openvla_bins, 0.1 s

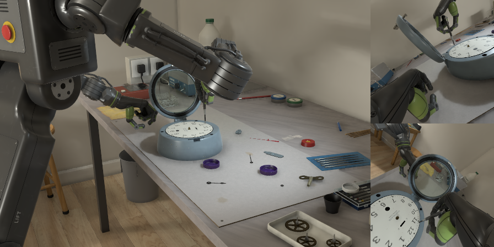R 63 -62 1464, 7 90 42, -40 -37 84, 0, tips 18 35 106, 19 53 108, 7 45 63, -10 43 56, -22 42 51. L -129 13 1586, 40 89 22, -86 45 -23, 3, tips 17 -34 107, 18 -60 107, 6 -43 74, -10 -40 66, -21 -39 59. Base. Camera 554, -4 -94 -33

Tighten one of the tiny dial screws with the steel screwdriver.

127 128 128 127 95 117 0 128 128 128 128 128 128 128 128 128 128 128 128 128 128 128 128 128 128 128 128 128 8 128 128 128 128 128 128 128 128 128 128 128 128 128 128 128 128 128 128
